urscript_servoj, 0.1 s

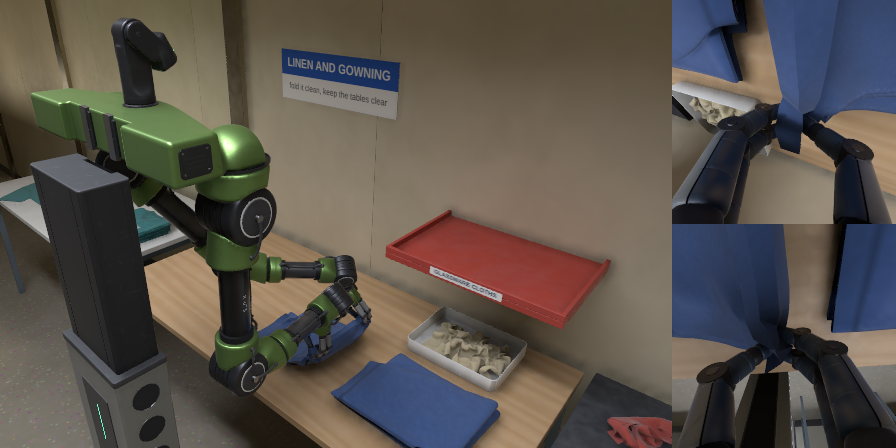R joints -3 -10 107 40 -94 96, 398 -136 115, 0 0 -100, 1 -100 0, 0, tips 0 -16 143, 12 1 145, -12 -3 145. L joints -36 32 51 -28 -78 -45, 625 -131 113, 34 -37 -86, 13 93 -35, 4, tips 0 20 144, 12 -2 145, -12 -1 145. Torso joints 748. Base. Camera -460 -965 1107, 68 60 -43, 67 -74 1
servoj([-0.0467, -0.1737, 1.8699, 0.7002, -1.6394, 1.6811]) # right
rq_move(255) # right
set_thumb([0.000, -0.016, 0.143]) # right
set_index([0.012, 0.001, 0.145]) # right
set_middle([-0.012, -0.003, 0.145]) # right
servoj([-0.6326, 0.5599, 0.8850, -0.4882, -1.3629, -0.7881]) # left
rq_move(246) # left
set_thumb([0.000, 0.020, 0.144]) # left
set_index([0.012, -0.002, 0.145]) # left
set_middle([-0.012, -0.001, 0.145]) # left
set_torso([0.748])
set_base([0.000, 0.000, 0.0000])

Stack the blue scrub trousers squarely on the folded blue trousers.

servoj([-0.0385, -0.1743, 1.8694, 0.7036, -1.6431, 1.6736]) # right
set_thumb([0.000, 0.005, 0.132]) # right
set_index([0.012, -0.017, 0.135]) # right
set_middle([-0.012, -0.020, 0.134]) # right
servoj([-0.6359, 0.5651, 0.8750, -0.4924, -1.3593, -0.7829]) # left
rq_move(255) # left
set_thumb([0.000, -0.004, 0.132]) # left
set_index([0.012, 0.016, 0.135]) # left
set_middle([-0.012, 0.017, 0.134]) # left
set_base([0.000, -0.012, 0.0000])
